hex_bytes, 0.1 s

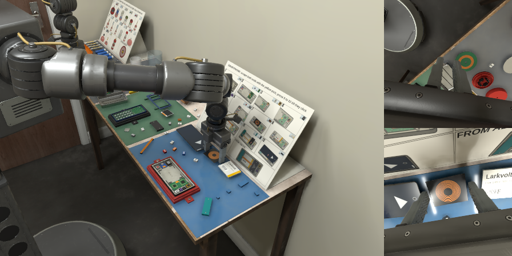R 84 780 896, 0 100 0, 59 0 -80, 73. L -509 646 1304, 0 100 0, 37 0 93, 18. Base. Camera 797, 0 60 80, 100 0 0

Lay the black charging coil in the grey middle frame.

7FF7FC8088008008005D1800800800800800800D50800800800
